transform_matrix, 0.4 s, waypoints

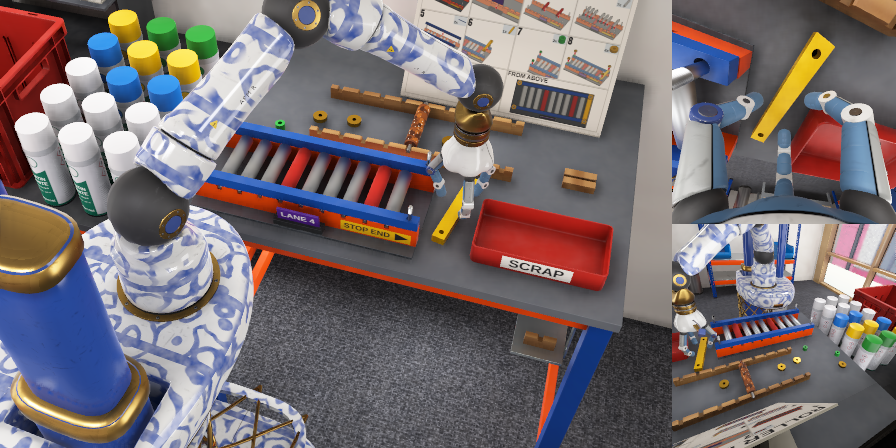R 457 -367 43, 0 1 -100, -12 -99 -1, 54, tips 0 -35 147, 30 18 147, -30 18 147. Base. Camera -529 -518 1077, 61 25 -75, 36 -93 -1
matrix: 0.992 -0.123 -0.004 0.457 -0.123 -0.992 0.008 -0.367 -0.005 -0.007 -1.000 0.043; gripper: 0.054; thumb: 0.000 -0.035 0.147; index: 0.030 0.018 0.147; middle: -0.030 0.018 0.147
base: 0.000 0.000 0.000

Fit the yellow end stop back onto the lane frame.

matrix: 0.990 -0.138 -0.002 0.456 -0.138 -0.990 0.005 -0.369 -0.003 -0.005 -1.000 0.021
base: 0.001 0.000 0.000
